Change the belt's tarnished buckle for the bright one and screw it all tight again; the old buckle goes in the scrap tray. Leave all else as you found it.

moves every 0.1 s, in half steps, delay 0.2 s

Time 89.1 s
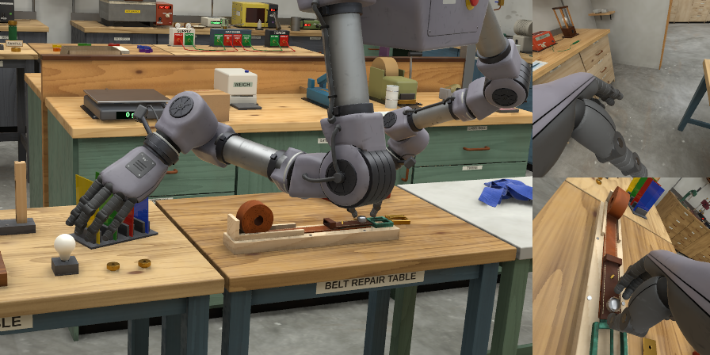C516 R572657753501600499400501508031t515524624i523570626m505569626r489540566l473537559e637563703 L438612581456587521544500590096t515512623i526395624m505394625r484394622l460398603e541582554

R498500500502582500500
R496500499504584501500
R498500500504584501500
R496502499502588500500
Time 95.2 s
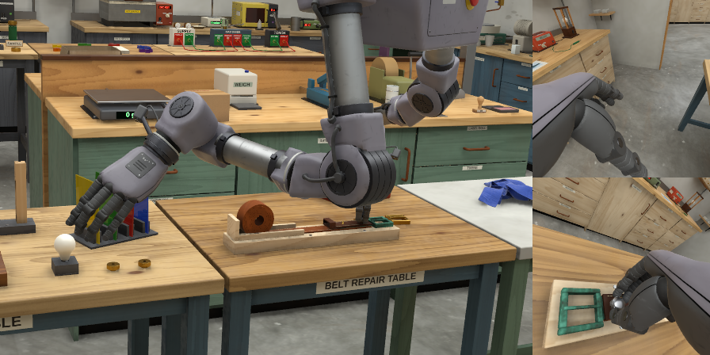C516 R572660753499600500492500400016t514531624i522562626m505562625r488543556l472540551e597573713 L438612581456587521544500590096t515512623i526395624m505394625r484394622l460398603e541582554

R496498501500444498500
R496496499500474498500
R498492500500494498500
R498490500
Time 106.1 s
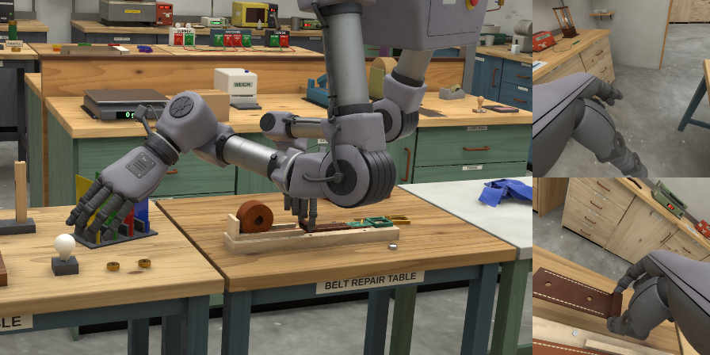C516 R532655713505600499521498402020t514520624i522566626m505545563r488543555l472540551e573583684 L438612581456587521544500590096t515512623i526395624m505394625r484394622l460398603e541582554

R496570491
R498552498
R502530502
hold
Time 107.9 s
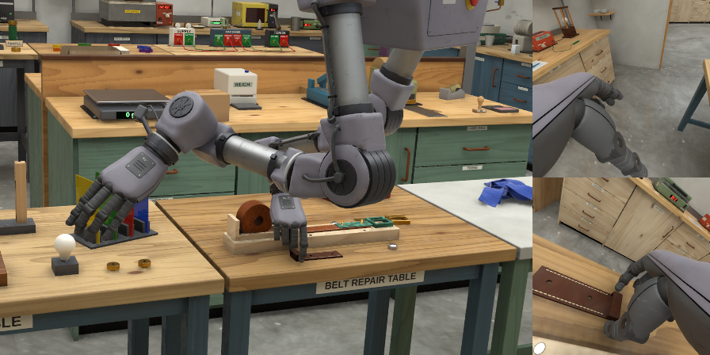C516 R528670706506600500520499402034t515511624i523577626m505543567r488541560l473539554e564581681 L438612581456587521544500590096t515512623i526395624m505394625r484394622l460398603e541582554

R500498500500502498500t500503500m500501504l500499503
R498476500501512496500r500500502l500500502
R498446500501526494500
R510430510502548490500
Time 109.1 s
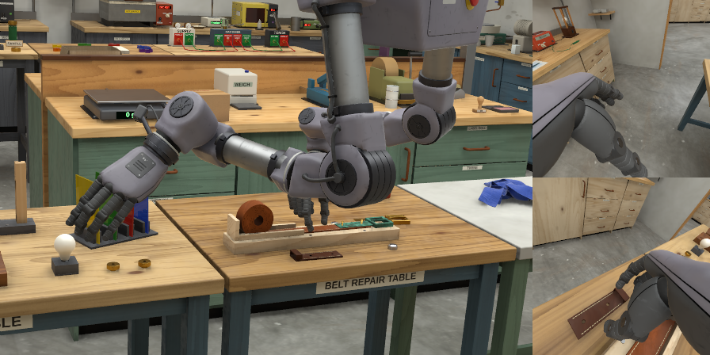C516 R541655719520597484432502427033t515514624i523579626m505543574r489540566l473538559e594584689 L438612581456587522544500590096t515512623i526395624m505394625r484394622l460398603e541582554

R555504555485580491500
R557504553485582493500
R558504551484580497500
R560502552484582499500
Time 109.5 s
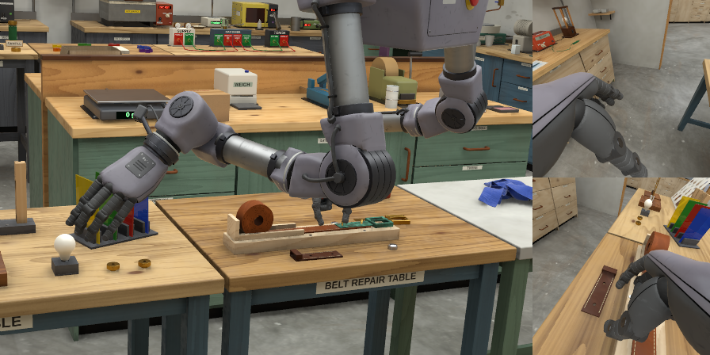C516 R551655729513593464403504474033t515514624i523579626m505543574r489540566l473538559e612578698 L438612581456587522544500590096t515512623i526395624m505394625r484394622l460398603e541582554

R558502551484580501500
R560504552483580503500
R560504550485580505500
R560504550484582507500
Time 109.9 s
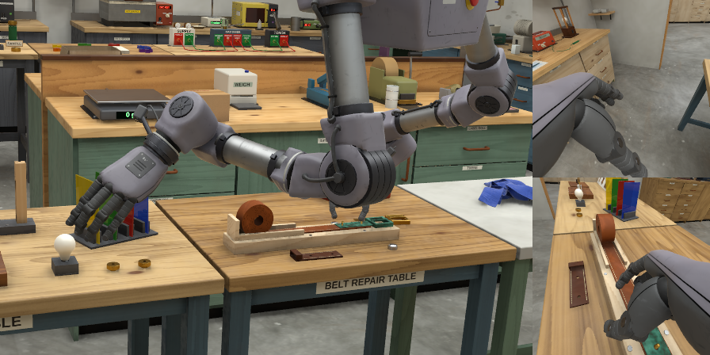C516 R562655739489587453405505530033t515514624i523579626m505543574r489540566l473538559e629568702 L438612581456587522544500590096t515512623i526395624m505394625r484394622l460398603e541582554

R559504545486580510500
R557504545488578510500
R558504541490576510500
R545504533494562511500
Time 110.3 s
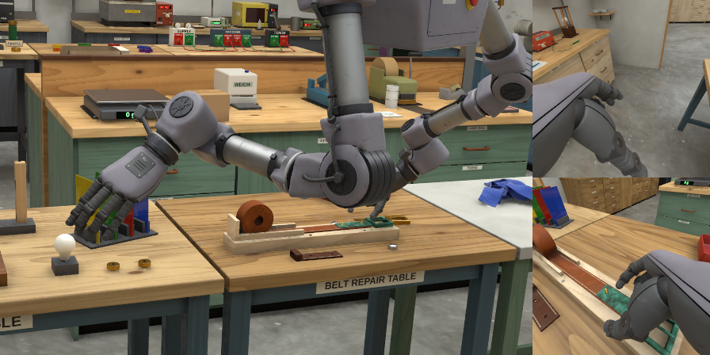C516 R573655749458581458436507577033t515514624i523579626m505543574r489540566l473538559e641560703 L438612581456587522544500590096t515512623i526395624m505394625r484394622l460398603e541582554

R532504524496546509500
R518502515497528506500
R507500505
hold
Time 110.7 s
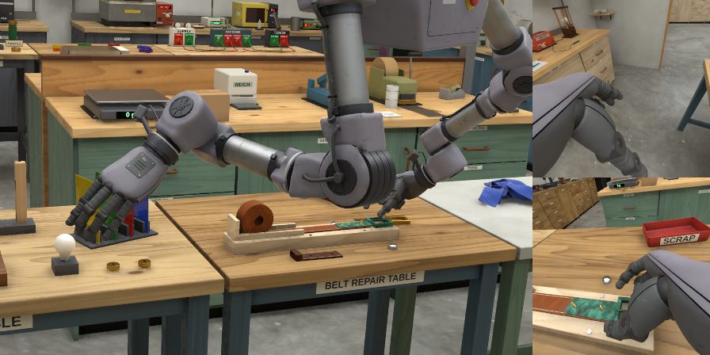C516 R581656756439575476472508596033t515514624i523579626m505543574r489540566l473538559e646556702 L438612581456587521544500590096t515512623i526395624m505394625r484394622l460398603e541582554

hold
R500514500t500498500i500501500
R500530500502500500500t500495500i501504500
R500540500t500493500i501506500
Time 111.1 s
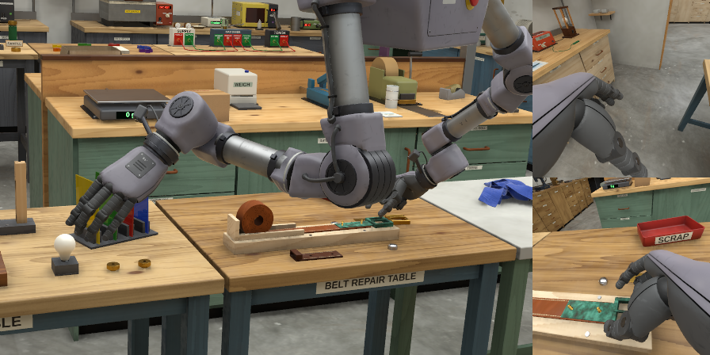C516 R581657757438575477473508596033t515514624i523580626m505543574r489540566l473538559e645556702 L438612581456587521544500590096t515512623i526395624m505394625r484394622l460398603e541582554

R500538500
R500522500
Ri500501500
hold
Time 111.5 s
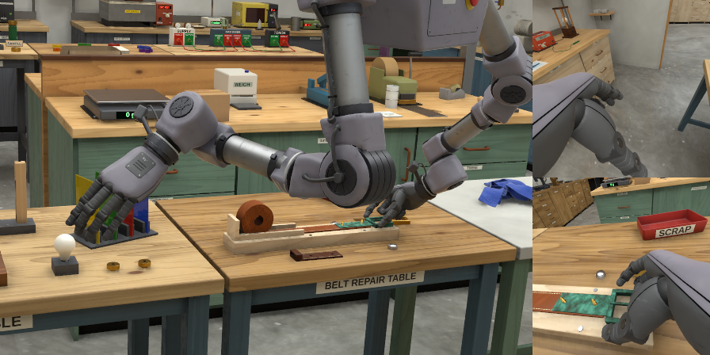C516 R581663757438575478474507596042t515507624i524585626m505543574r489540566l473538559e640561701 L438612581456587521544500590096t515512623i526395624m505394625r484394622l460398603e541582554

hold
Rt500502500i500499500
R500502500t500505500i500495500
hold
Ri500495500
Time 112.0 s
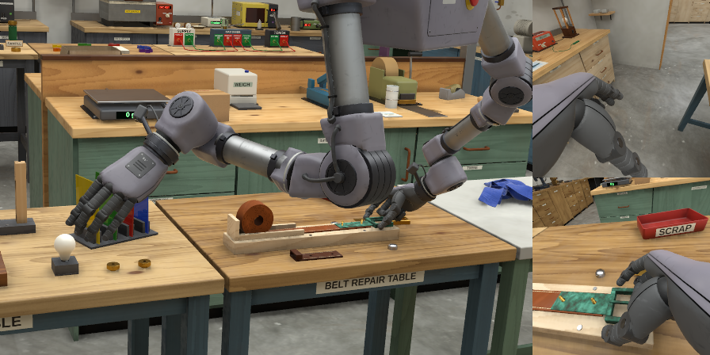C516 R581664757438575477474507596042t515507624i524585626m505543574r489540566l473538559e640562701 L438612581456587521544500590096t515512623i526395624m505394625r484394622l460398603e541582554

Rt499504500i499495500
Ri500499500
Rt499504500
Rt499505500
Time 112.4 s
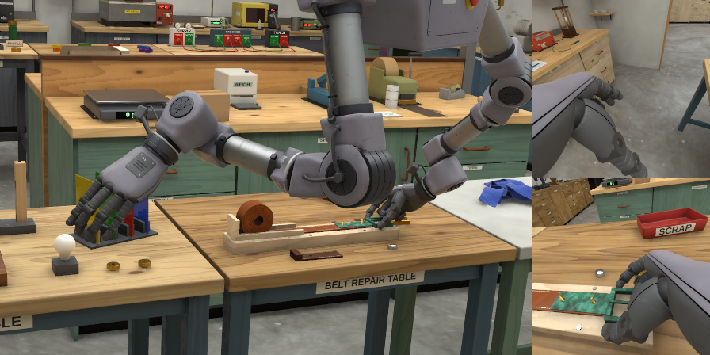C516 R581664757438575477474507596037t516509624i523580626m505543574r489540566l473538559e639562701 L438612581456587521544500590096t515512623i526395624m505394625r484394622l460398603e541582554

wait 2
Rt499504500
Rt499504500
hold
Rt499504500
hold
Rt499504500
Rt499501500
Rt499514499i499486498m500500498r500500499l500500499
Rt501527495i498473494m500500497r500500497l500500497
Rt501536490i497464489m500500497
R500500498i497468490m500500497r500500497l500500498
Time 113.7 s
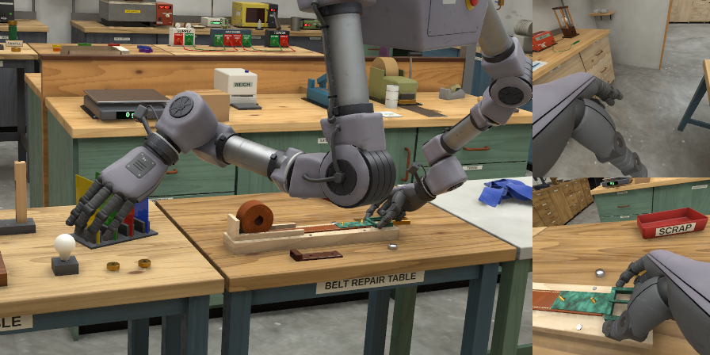C516 R581664757438575477473507596033t517513625i523580626m505543574r489540566l473538559e639562701 L438612581456587521544500590096t515512623i526395624m505394625r484394622l460398603e541582554

R500492500t502537489i497465488m500500497r500500497l500500498
R500482500500500498500m500500497r500500497l500500498
R500468500m500500497r500500497l500500498
R500458500500500500500
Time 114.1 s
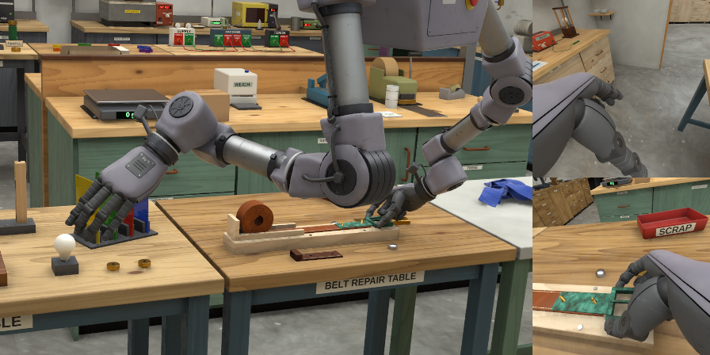C516 R581663757438575477474507596030t514516624i523578625m505544569r489540562l473538556e640562701 L438612581456587521544500590096t515512623i526395624m505394625r484394622l460398603e541582554

R500454502t507536489m500500497r500501497l500501498
R500458500
R498474500
Rm500501498r500501499l500501498
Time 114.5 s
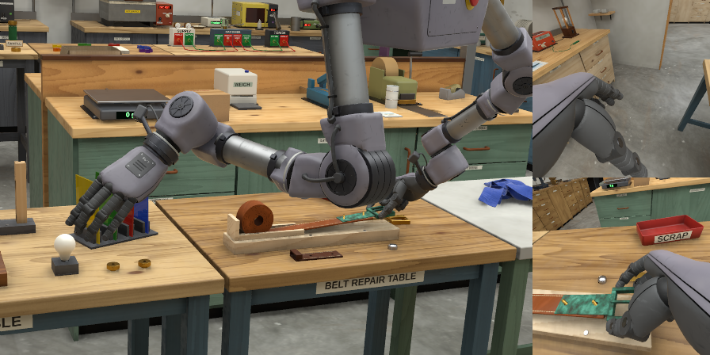C516 R581656757439576478474508596029t513516624i523578625m505544566r489540558l473538554e646555702 L438612581456587521544500590096t515512623i526395624m505394625r484394622l460398603e541582554

hold
hold
Rt507536489r500501499l500501500
hold
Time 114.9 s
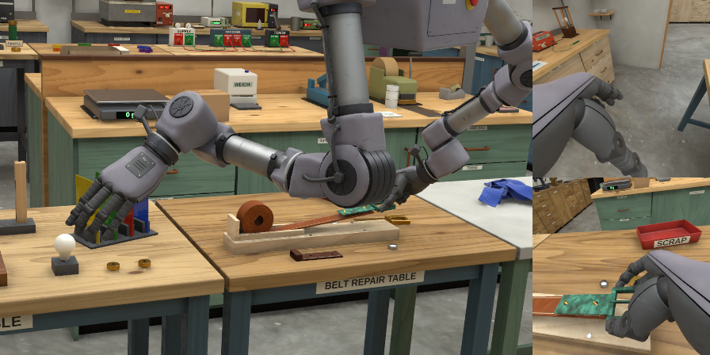C516 R581653757439576477474508596030t514516624i523578625m505545563r488542556l472540551e648552703 L438612581456587521544500590096t515512623i526395624m505394625r484394622l460398603e541582554

B502498500
B508491498
B516481496
B525470494
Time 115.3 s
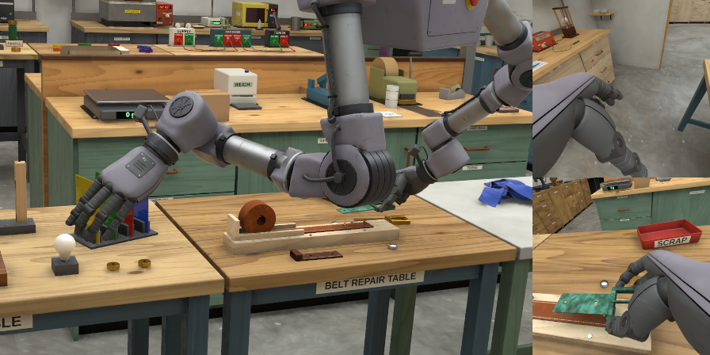C516 R581653757439576477474508596030t514516624i523578625m505545563r488543556l472540551e648552703 L438612581456587521544500590096t515512623i526395624m505394625r484394622l460398603e541582554

B532461493
Rt508536489 B538454492
B541451491
B542450491
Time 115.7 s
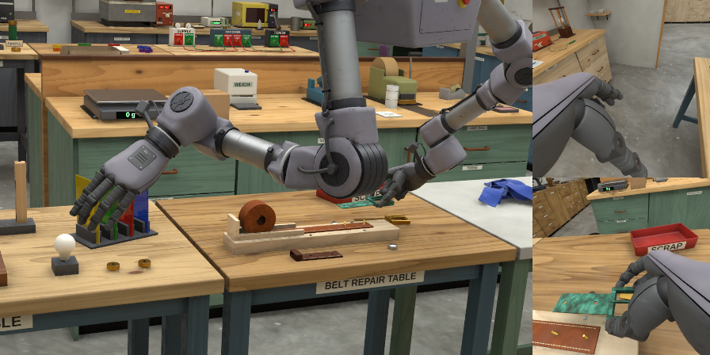C516 R582653770438575478475508597030t514516624i523578625m505545563r488543555l472540551e649552716 L436612597457587522546500589096t515512623i526395624m505394625r484394622l460398603e539582569

B542451491
B539454491
B535460492
B529466494
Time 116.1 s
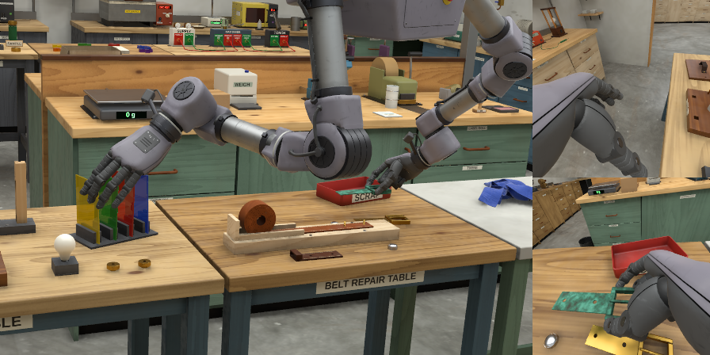C516 R585652798438576480478508597030t516516624i523578625m505545563r488543555l472540551e650552741 L434612628457587523548500588096t515512623i526395624m505394625r484394622l460398603e536582597

B521475496
B512485497
hold
hold
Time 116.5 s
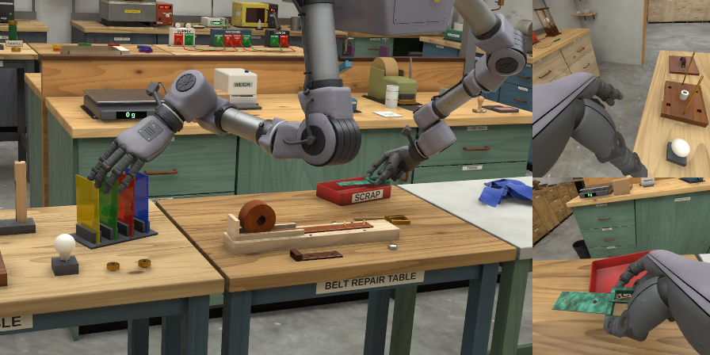C516 R587652818437576481480508598030t516516624i523578625m505545563r488543555l472540551e651552760 L433612651458587524550500587096t515512623i526395624m505394625r484394622l460398603e534582618

hold
hold
hold
hold
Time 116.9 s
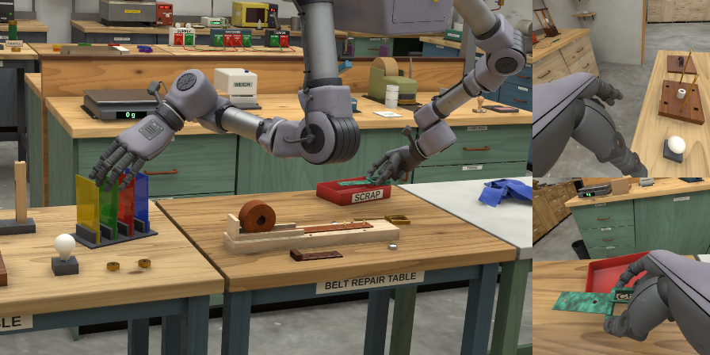C516 R587653817437576481480508598030t516516624i523578625m505545563r488543555l472540551e651552760 L433612652458587524550500587096t515512623i526395624m505394625r484394622l460398603e534582618

R494496521501494496500
R489494549503486494500
R480490578504478491500
R479490592506474487500
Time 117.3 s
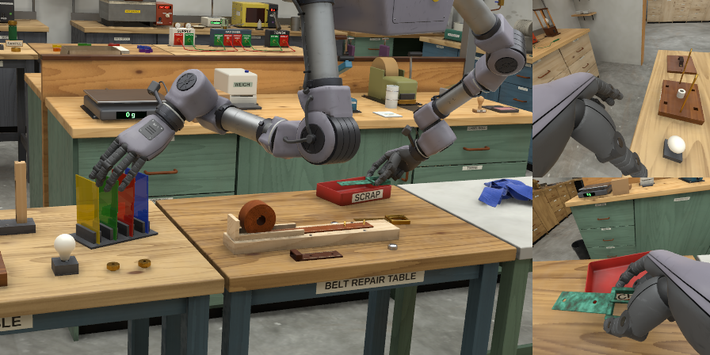C516 R587653819438576480479508597030t516516624i523578625m505545563r488543555l472540551e651553760 L433612652458587524550500587096t515512623i526395624m505394625r484394622l460398603e534582618

R479490594507472485500
R482492586508474487500
R485492570506480491500
R489494549505486495500
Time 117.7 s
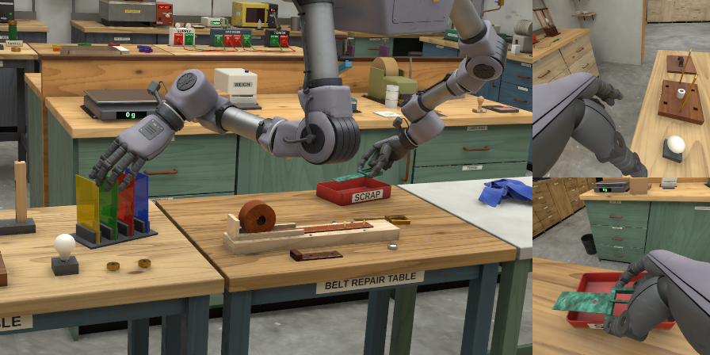C516 R583651836449581473462507592030t516516624i523578625m505545563r488543555l472540551e640558769 L433612652458587524550500587096t515512623i526395624m505394625r484394622l460398603e534582618

R494498523503494496500
hold
R500500500
hold
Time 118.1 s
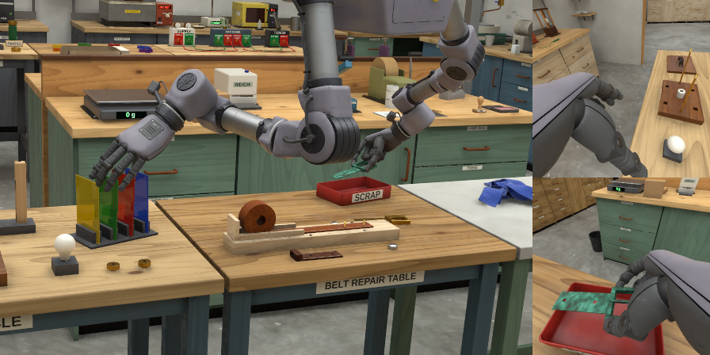C516 R581650847456585471452506588030t516516624i523578625m505545563r488543555l472540551e629560776 L433612652458587524550500587096t515512623i526395624m505394625r484394622l460398603e534582618

R500504502502500498500t505533491i497467490
R498526502508500489500t505528493i498472492
R496552499514500480500t505524495i498476494
R494570499516500479500t504521496i498479496
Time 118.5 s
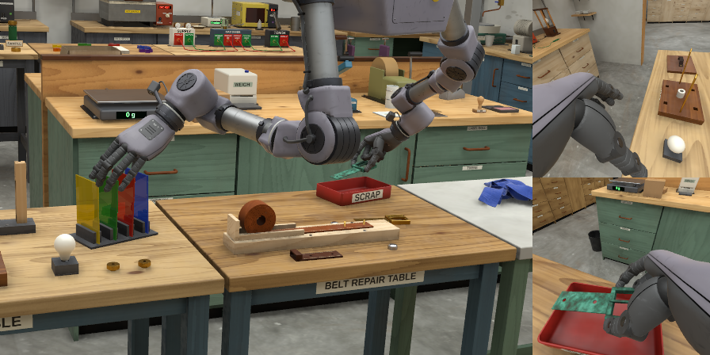C516 R581650847456585471453505588030t516516624i523578625m505545563r488543555l472540551e629560776 L433612652458587524550500587096t515512623i526395624m505394625r484394622l460398603e534582618

R496572501513500482500t503519496i498481496
R498560502508500489500t502518497i498482497
R498546500t502517497i498483497
R500524500t502516498i498484497
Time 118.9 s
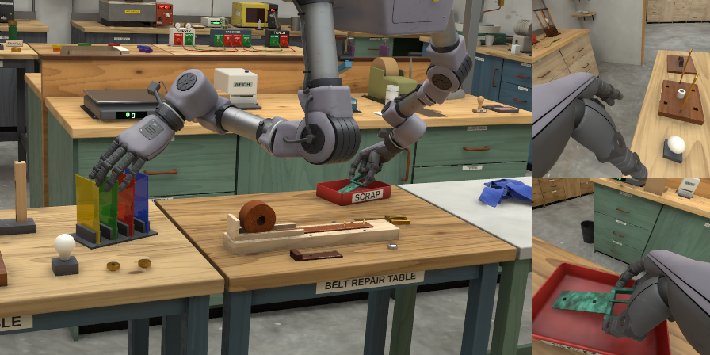C516 R581663847468592479453503588031t518515624i523578626m505545563r488543555l472540551e619567774 L433612652458587524550500587096t515512623i526395624m505394625r484394622l460398603e534582618

hold
Rt501515498i498485497
hold
R500502500t501512499i499489499
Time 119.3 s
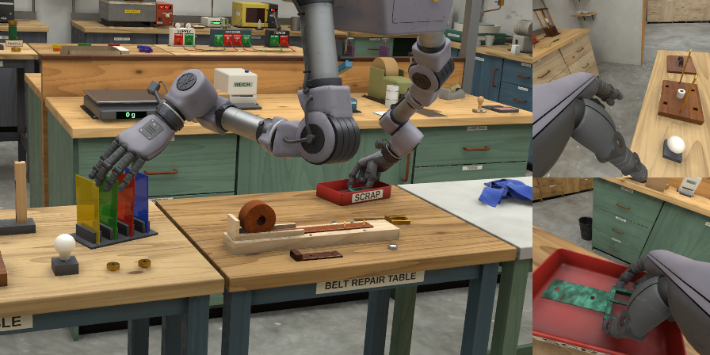C516 R580669847470593481453503588032t518514625i523578626m505545563r488543555l472540551e610568778 L433612652458587524550500587096t515512623i526395624m505394625r484394622l460398603e534582618

Rt501504500i500496500
Rt501500500i500501500
Rt500499500
Ri500501500
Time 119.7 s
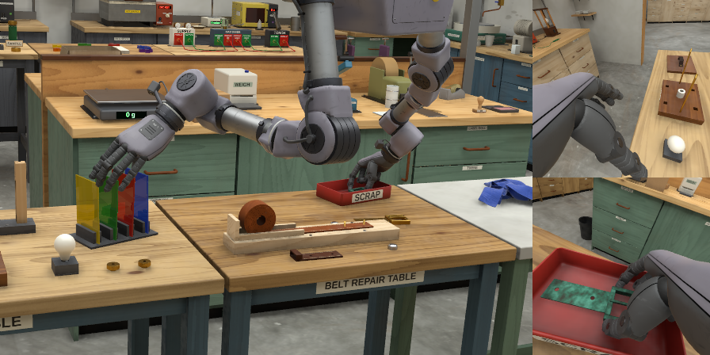C516 R580669847470593481453503588033t518514625i523578626m505545563r488543555l472540551e610568778 L433612652458587524550500587096t515512623i526395624m505394625r484394622l460398603e534582618

Rt500499500
Rt500497500i500503500
Rt499493500i500507500m500499503r500499503l500499502
Rt498493500m500500506r500498506l500499504
Rt498496500i500503500m500500506r500498508l500499504
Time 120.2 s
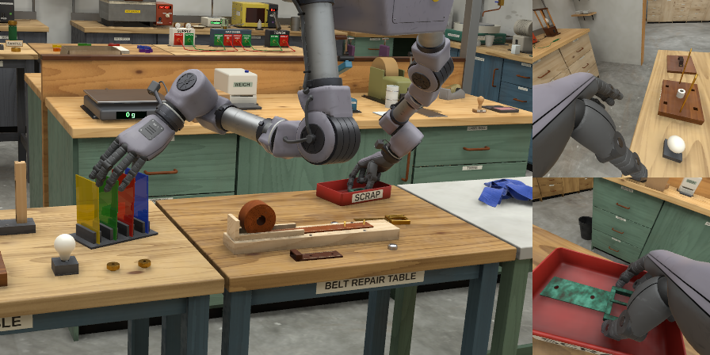C516 R580670847470593481453503588036t518512625i524581626m505545563r488543555l472540551e610568778 L433612652458587524550500587096t515512623i526395624m505394625r484394622l460398603e534582618

R502496500t498499500m500500506l500499504
R502480500m500499505r500500504l500499504
R502458500t499501500l500499503
R502438500m500500502l500499502
